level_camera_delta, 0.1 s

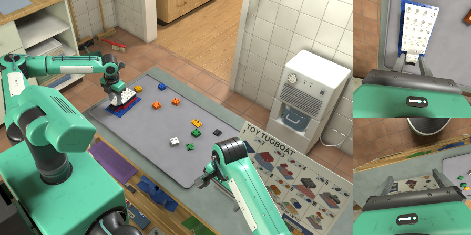R 144 903 540, 0 100 0, -69 0 72, 110. L -278 1087 1156, 0 100 0, 82 0 -57, 41. Base. Camera 1158, 1 72 69, 100 -1 0

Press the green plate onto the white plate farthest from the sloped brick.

R500500500500500500500 L500493500 B500500500
